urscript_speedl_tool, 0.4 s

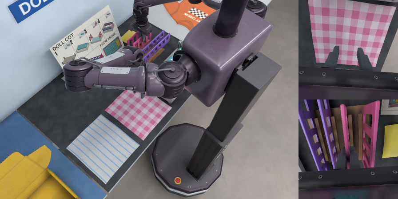R -38 1104 1087, 0 100 0, -78 0 63, 6. L -49 1065 667, 0 100 0, 78 0 -63, 40. Base. Camera 1203, 0 86 51, 100 0 0

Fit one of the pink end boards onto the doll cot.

speedl(in_tool([-0.005, -0.008, -0.141, 0.00, -0.01, -0.06]), a=5) # right
rq_move(255) # right
speedl(in_tool([0.000, 0.000, 0.000, 0.00, 0.00, 0.00]), a=5) # left
rq_move(163) # left
set_base([0.000, 0.000, 0.000])
